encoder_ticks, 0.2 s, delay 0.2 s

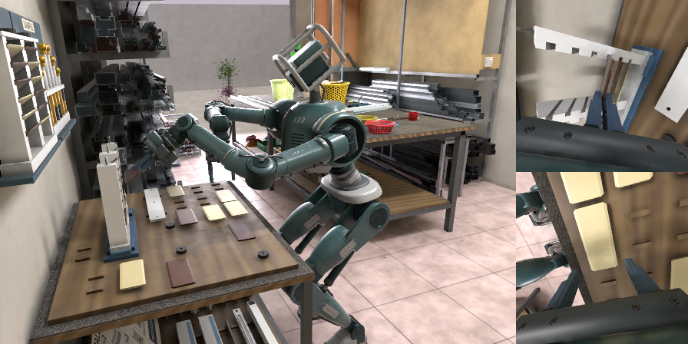R joints 98 29 -92 113 -83 89 -6, 383 -67 85, 1 0 -100, 100 -1 1, 74. L joints 78 12 -60 77 -154 80 142, 688 51 197, 82 0 -57, -57 0 -82, 4. Torso joints 180. Base. Camera 704 1266 532, -31 -90 -30, -94 34 -3
3166,2381,1002,3333,1104,3061,1978,74,2938,2184,1365,2921,297,2955,3665,4,180,0,0,2048

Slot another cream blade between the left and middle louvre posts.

3110,2378,960,3334,1031,3015,1983,74,2935,2166,1364,2848,298,2896,3642,0,180,0,0,2048
